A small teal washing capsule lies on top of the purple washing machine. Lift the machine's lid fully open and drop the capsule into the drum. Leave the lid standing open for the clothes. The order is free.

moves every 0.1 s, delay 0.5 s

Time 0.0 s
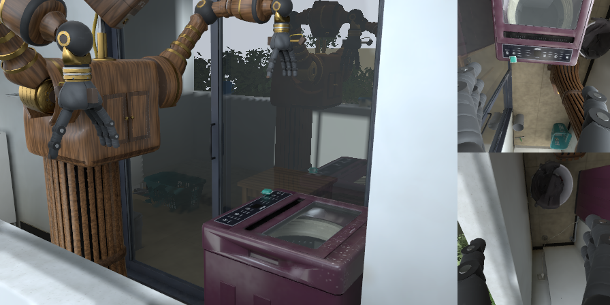C513 R417554497500600500560500580126t500425645i523574647m500574647r477574647e345461527 L547523665500600500440500420126t500576645i523426647m500426647r477426647e477465715

hold
R500497500 L500497500
R500490500e500491500 L500490500e500491500
R499482500e500482500 L499482500e500482501
R499477501e500478500 L499477501e500478500
R499475501e500478502 L499475501e499478498
R499476500e500479502 L500476500e499479498
R500480500e500481500 L500480500e500480500
R501485500e501482498 L500484500e501482502
R500491500e501487496 L500491500e502487503
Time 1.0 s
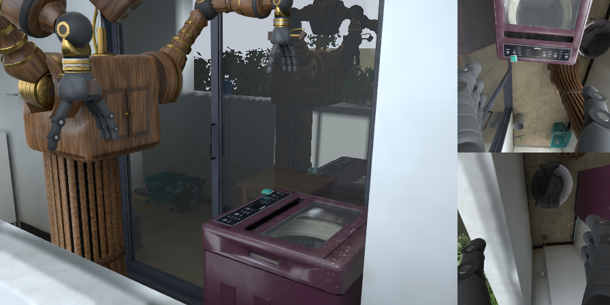C513 R417548496500600500560500580126t500425645i523574647m500574647r477574647e344457527 L547517665500600500440500420126t500576645i523426647m500426647r477426647e477461715

hold
R500500500
hold
hold
L500501501500498500500t500499500i500501500m500501500r500501500
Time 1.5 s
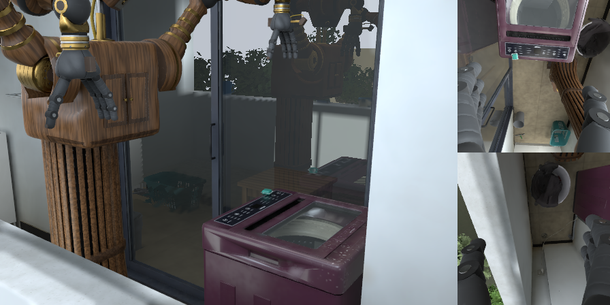C513 R417537497500600500560500580126t500425645i523574647m500574647r477574647e345445528 L547506665500600500440500420126t500576645i523426647m500426647r477426647e477450714

L501509504500489499500t500491500i500509500m500509500r500509500
L503520509500479499500t500488500i500512500m500512500r500512500
L505530514499469499500t500489500i500511500m500511500r500511500
L507538516499462498500t500491500i500511500m500511500r500511500
L507542516500460498500t500493500i500511500m500511500r500511500
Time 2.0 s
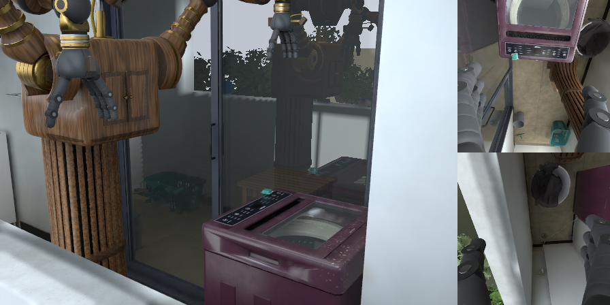C513 R417537496500600500560500580126t500425645i523574647m500574647r477574647e345444527 L547506665500600500440500420126t500576645i523426647m500426647r477426647e477448715

L507543514500459498500t500494500i500511500m500511500r500511500
L507544512500459498500t500494500i500511500m500511500r500511500
L506544511501458497500t500493500i500504500m500504500r500504500
L506544510501458497500t500492499i500504500m500504500r500504500
L506544510500458498500t500491499i500504500m500504500r500504500
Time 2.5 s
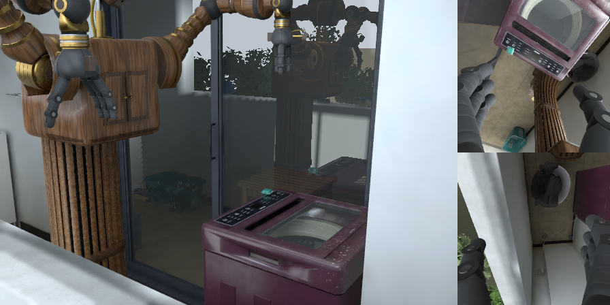C513 R417537496500600500560500580126t500425645i523574647m500574647r477574647e345444527 L550521671503600500490500401103t500562646i523442647m500442647r477442647e482460725

L506544509500459498500t500498500i500501500m500501500r500501500
L506544508501459497500t500496500i500505500m500505500r500505500
L505544506502459497500t500497500i500502500m500502500r500502500e505551499
L505544505501458497500t500495500e504548495
L505544504501458497500t500493500i500503500m500503500r500503500e503560490
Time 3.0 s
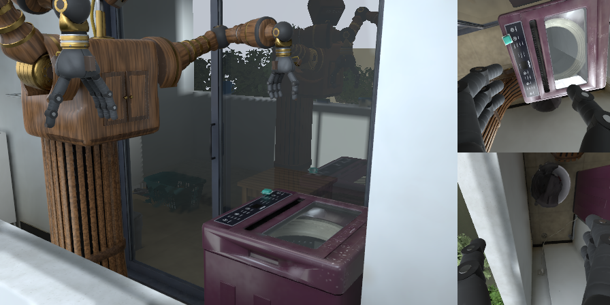C513 R417537496500600500560500580126t500425645i523574647m500574647r477574647e345444527 L554546677506600503564498424083t500553645i523452647m500452647r477452647e491489738

L505544503501458497500t500499500i500499500m500499500r500499500
L505544502502458497500t500497500i500502500m500502500r500502500
L505544502502458498500t500501500i500499500m500499500r500499500
L505543500502458497500
L504543499502458497500
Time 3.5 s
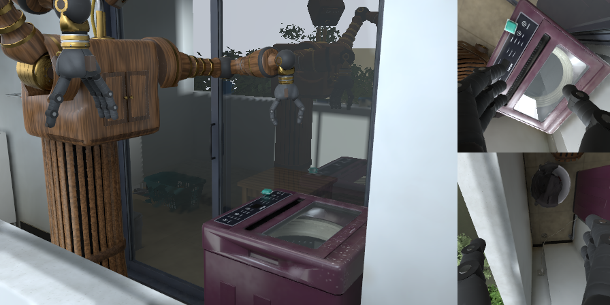C513 R417537497500600500560500580126t500425645i523574647m500574647r477574647e345444527 L557571681506599508600494494074t500548645i523456647m500456647r477456647e495521739

L503543498502459497500
L503542498503459497500
L503541498503458497500
L502541498504458497500
L502541498504459498500
